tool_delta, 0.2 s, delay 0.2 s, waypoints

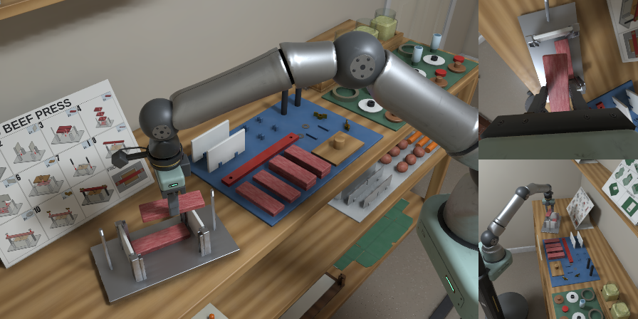R -152 720 744, -2 100 8, -33 -8 94, 43. Base. Camera 892, -1 63 78, 100 1 0

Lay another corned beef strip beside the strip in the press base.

R523488535499502488499 B500500501
